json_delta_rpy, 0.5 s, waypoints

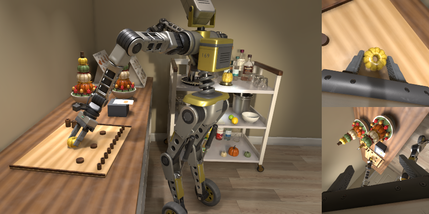R 557 -97 395, -12 75 -65, -26 -65 -71, 110. L 138 718 34, 8 61 -79, 99 -12 0, 54. Base. Camera -742 1089 520, 66 -67 -34, -71 -71 4

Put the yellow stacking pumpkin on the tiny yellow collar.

{"left": {"position": {"x": 5.8, "y": -5.9, "z": 16.9}, "rotation": {"roll": 0.0, "pitch": 0.0, "yaw": -2.3}, "grip": 0.44}, "base": {"forward": -0.3, "left": 0.0, "turn_left": 0.0}}
